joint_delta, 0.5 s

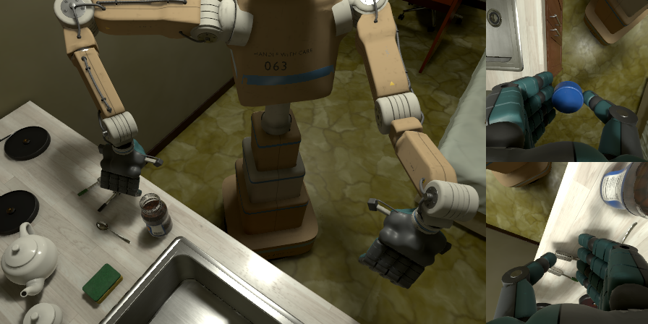R joints -30 100 118 77 -67 47, 274 -567 93, -7 -18 -98, 94 -35 0, 41, tips 0 -35 180, 43 32 183, 14 32 183, -14 32 183, -43 32 183. L joints 69 9 44 -157 108 153, 695 113 194, 0 -14 -99, -74 67 -9, 56, tips 0 44 180, 43 -37 183, 14 -37 183, -14 -37 183, -43 -37 183. Torso joints 638. Camera 964 -289 1027, -60 9 -80, 16 99 -1

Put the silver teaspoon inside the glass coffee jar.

R760267173489310311501t500500500i500499500m500499500r500499500l500499500 L500501499501500499485t500475494i500512497m500512497r500512497l500511497
